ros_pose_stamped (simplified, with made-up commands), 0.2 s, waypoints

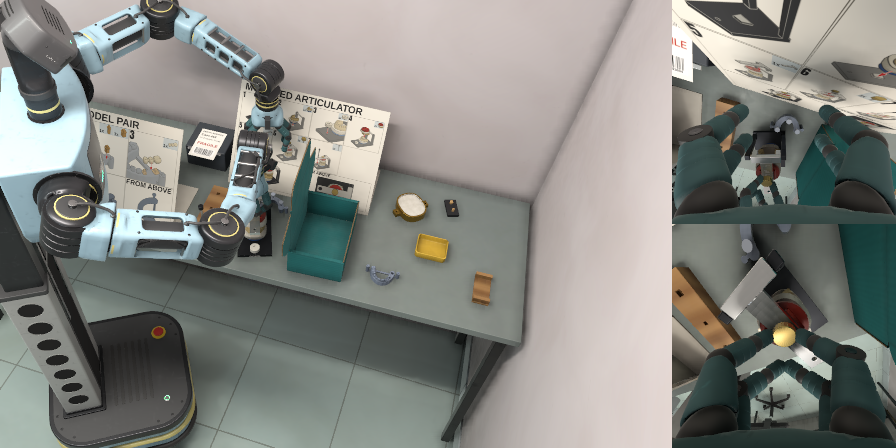R 447 9 937, -7 -5 -100, 60 -80 0, 19, tips 18 -17 130, 19 18 130, -19 7 127, -19 -5 126. L 535 192 991, 1 -1 -100, 98 -20 1, 72, tips 19 44 131, 19 -45 131, -19 -45 131, -19 44 131. Base. Camera 264 -1050 2193, 24 59 -77, 96 -28 8
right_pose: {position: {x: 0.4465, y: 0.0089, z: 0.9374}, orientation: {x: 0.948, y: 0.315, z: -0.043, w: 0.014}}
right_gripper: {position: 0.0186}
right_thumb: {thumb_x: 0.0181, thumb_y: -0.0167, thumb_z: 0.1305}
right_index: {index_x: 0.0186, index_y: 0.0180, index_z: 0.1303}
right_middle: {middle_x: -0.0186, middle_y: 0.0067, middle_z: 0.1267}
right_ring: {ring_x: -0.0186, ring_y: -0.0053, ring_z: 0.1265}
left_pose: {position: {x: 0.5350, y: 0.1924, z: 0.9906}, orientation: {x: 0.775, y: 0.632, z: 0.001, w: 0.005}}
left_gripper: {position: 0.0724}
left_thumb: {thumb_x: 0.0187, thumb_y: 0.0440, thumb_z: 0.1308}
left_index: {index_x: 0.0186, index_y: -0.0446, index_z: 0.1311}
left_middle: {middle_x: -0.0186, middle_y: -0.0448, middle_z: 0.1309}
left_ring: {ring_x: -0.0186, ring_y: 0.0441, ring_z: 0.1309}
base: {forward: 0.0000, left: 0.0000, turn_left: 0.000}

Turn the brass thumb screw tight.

right_pose: {position: {x: 0.4421, y: 0.0228, z: 0.9370}, orientation: {x: 0.996, y: -0.081, z: -0.046, w: -0.004}}
right_gripper: {position: 0.0049}
right_thumb: {thumb_x: 0.0184, thumb_y: -0.0052, thumb_z: 0.1261}
right_index: {index_x: 0.0186, index_y: -0.0005, index_z: 0.1225}
right_middle: {middle_x: -0.0186, middle_y: -0.0008, middle_z: 0.1229}
right_ring: {ring_x: -0.0186, ring_y: 0.0018, ring_z: 0.1229}
left_pose: {position: {x: 0.5341, y: 0.1925, z: 0.9906}, orientation: {x: 0.775, y: 0.632, z: 0.001, w: 0.005}}
left_gripper: {position: 0.0718}
left_thumb: {thumb_x: 0.0187, thumb_y: 0.0438, thumb_z: 0.1309}
left_index: {index_x: 0.0186, index_y: -0.0442, index_z: 0.1312}
left_middle: {middle_x: -0.0186, middle_y: -0.0444, middle_z: 0.1310}
left_ring: {ring_x: -0.0186, ring_y: 0.0437, ring_z: 0.1310}
base: {forward: -0.0005, left: 0.0007, turn_left: 0.000}
